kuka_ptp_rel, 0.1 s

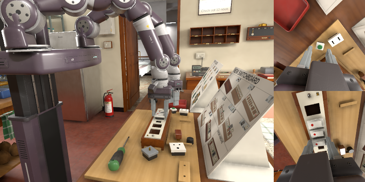R joints -32 71 3 81 -1 25 -57, 452 52 81, 0 -1 -100, 100 -2 0, 43. L joints 7 54 38 61 0 26 27, 496 246 75, 0 0 -100, 56 -83 0, 44. Torso joints 870. Base. Camera 551 -662 363, -26 93 -24, 96 26 -3

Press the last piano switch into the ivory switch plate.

R: PTP_REL {A1 0.04, A2 1.01, A3 -0.01, A4 -0.97, A5 0.05, A6 0.00, A7 -0.09}
R: GRIP(32.6)
L: PTP_REL {A1 0.00, A2 0.21, A3 -0.14, A4 -0.20, A5 0.01, A6 0.17, A7 -0.01}
